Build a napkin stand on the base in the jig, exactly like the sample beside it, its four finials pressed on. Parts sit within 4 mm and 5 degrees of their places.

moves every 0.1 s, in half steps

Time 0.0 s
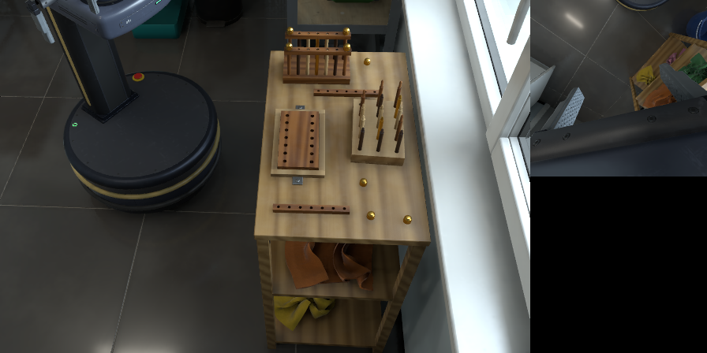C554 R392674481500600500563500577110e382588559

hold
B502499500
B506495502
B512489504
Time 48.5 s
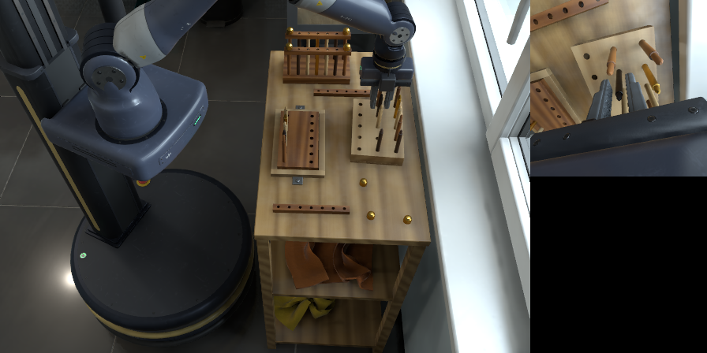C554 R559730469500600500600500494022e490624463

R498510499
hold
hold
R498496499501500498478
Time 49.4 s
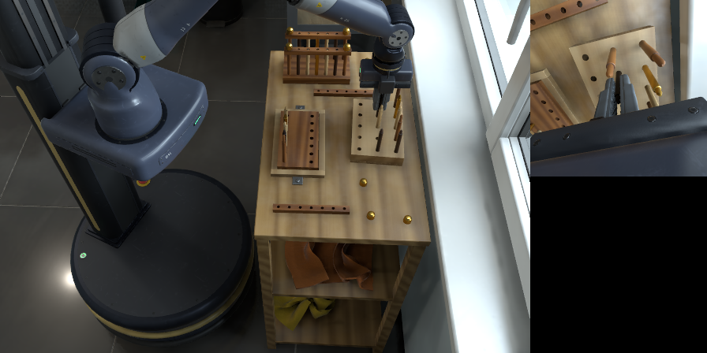C554 R559731469500600500600500494008e491625463

R498486499
R498464499
R491446500
R456458500
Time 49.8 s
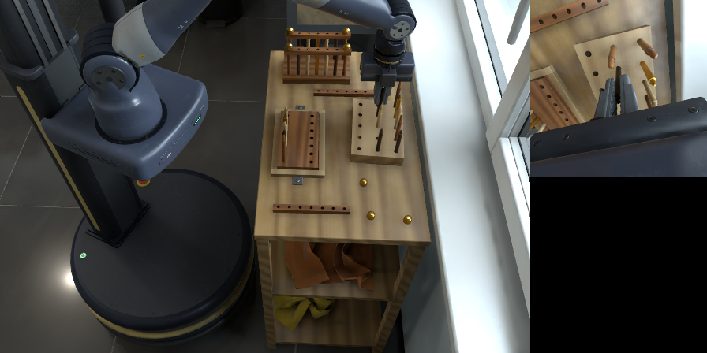C554 R559725469500600500600500494008e488621463

R419482498
R402496499
R397498499
R395498498
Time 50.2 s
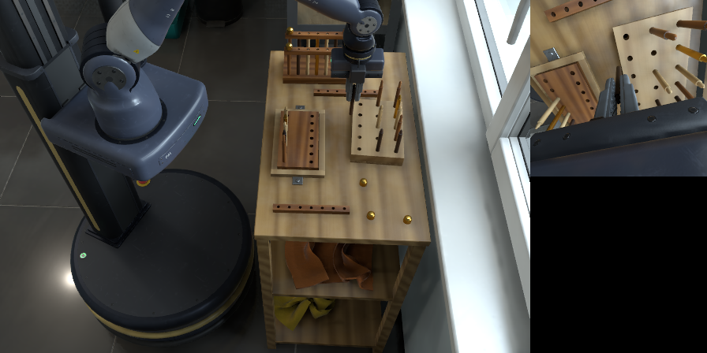C554 R540723469501600500600499494008e477609463

R393498497
R396498496
R398498497
R407496497
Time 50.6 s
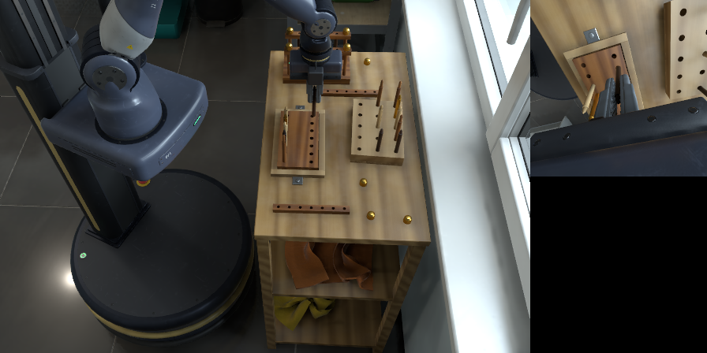C554 R518723469501600500600499494008e464599462

R422498497
R442498497
R459498499
R478498499
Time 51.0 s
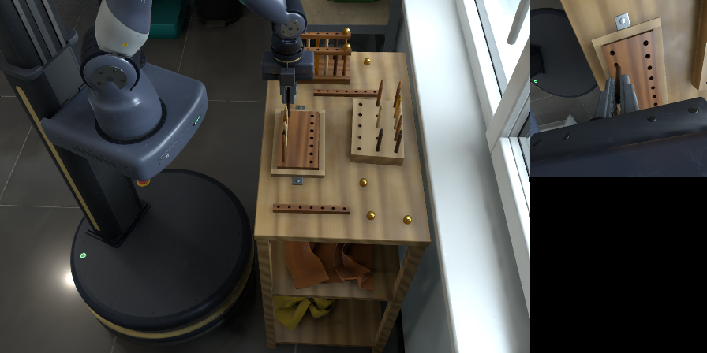C554 R504723468501600500600499494008e457595462

hold
hold
R501500498
hold
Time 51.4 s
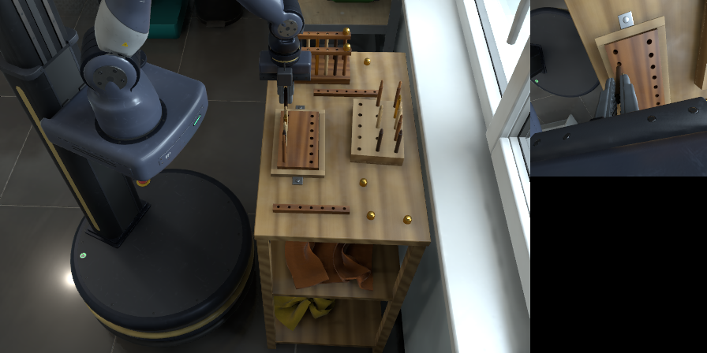C554 R504723468500600500600500494008e456595462

hold
hold
R501500498
hold
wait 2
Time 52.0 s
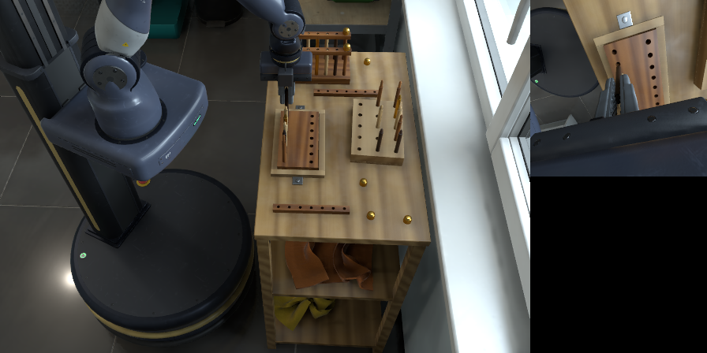C554 R504723468500600500600500494008e457595462

R498516499
R496534498
R496534498
R499522497
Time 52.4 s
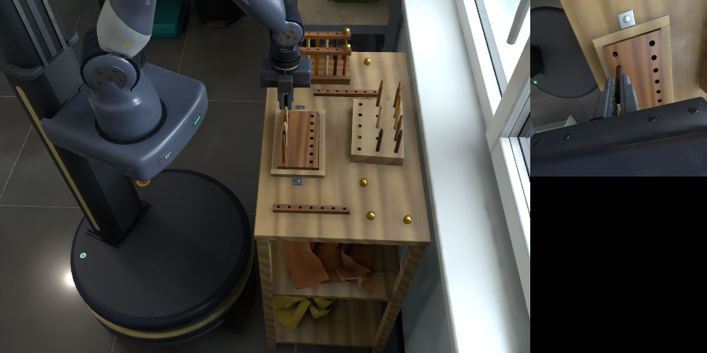C554 R504728468500600500600500494008e461598462

R498510499
hold
hold
hold
